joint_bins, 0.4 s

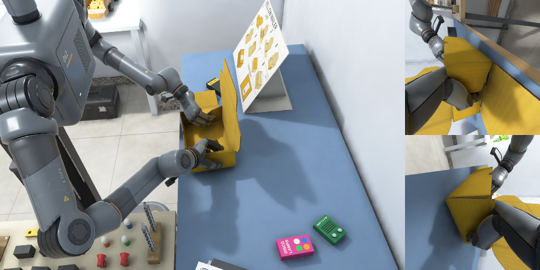R joints 12 51 -63 111 2 -17 -22, 475 -65 39, 71 6 -70, -7 100 1, 13, tips 15 31 123, 25 61 123, 6 59 122, -14 61 121. L joints -13 43 -36 117 32 -20 -70, 458 144 23, 75 1 -66, -3 100 -1, 0, tips 18 -40 122, 24 -55 124, 6 -51 124, -13 -49 119. Torso joints 761. Base. Camera 458 -790 932, -2 69 -72, 100 -5 -8

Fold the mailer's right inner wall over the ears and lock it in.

156 141 100 113 55 145 224 0 128 128 128 128 128 128 128 128 128 128 128 128 130 126 128 127 127 125 129 0 128 128 128 128 128 128 128 128 128 128 128 128 126 128 128 128
